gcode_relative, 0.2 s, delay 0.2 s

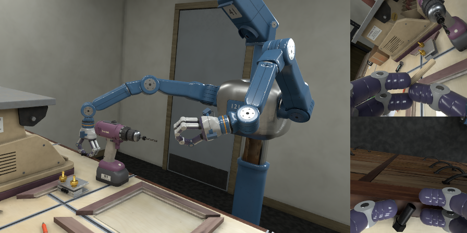R 554 -627 -1, 0 -1 -100, -18 98 -1, 22, tips 0 -20 129, 12 19 131, -12 19 130. L 666 -27 254, 46 -82 -33, -63 -4 -78, 0, tips 0 9 129, 12 -6 130, -12 -3 129. Camera 1344 440 475, -81 -56 -19, -58 81 8

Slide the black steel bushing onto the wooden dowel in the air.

T1 G91 G1 X0.0 Y0.0 Z0.0 A0.0 B0.0 C0.0 S22.2
T2 G91 G1 X-0.1 Y-0.1 Z-0.3 A0.0 B0.0 C0.0 S0.6
